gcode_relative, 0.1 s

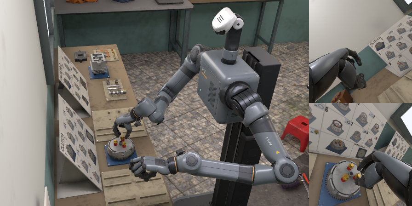R 517 -63 99, 4 -2 -100, 82 -57 5, 23, tips 16 27 123, 25 66 124, 6 66 125, -13 40 67. L 530 306 198, 64 -12 -75, -74 14 -66, 13, tips 17 -26 108, 26 -67 110, 6 -44 75, -13 -40 67. Base. Camera 731 1221 1154, -23 -80 -55, -97 25 4

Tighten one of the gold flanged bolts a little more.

T1 G91 G1 X-0.3 Y-0.1 Z0.6 A0.0 B0.0 C6.7 S23.2
